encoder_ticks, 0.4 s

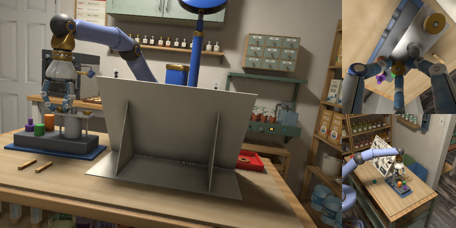R joints 1 40 0 51 0 89 -28, 629 -11 154, 0 0 -100, 89 45 0, 29, tips 0 -22 147, 19 11 146, -20 12 147. Torso joints 499. Base. Camera 1144 658 313, -87 -45 -18, -47 88 11
2059,2502,2048,2628,2045,3060,1730,29,0,-22,147,19,11,146,-20,12,147,499,0,0,2048

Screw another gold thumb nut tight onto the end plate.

2059,2501,2048,2629,2046,3059,1732,8,0,-17,147,15,9,146,-16,9,147,499,0,0,2048
